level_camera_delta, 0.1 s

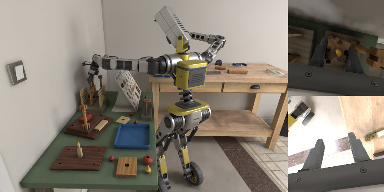R 359 324 1654, 0 100 0, 7 0 100, 46. L -455 479 1454, -38 93 0, 2 1 100, 31. Base. Camera 633, 0 39 92, 100 0 0

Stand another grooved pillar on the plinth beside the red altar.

L500500500500500500488 B500500500
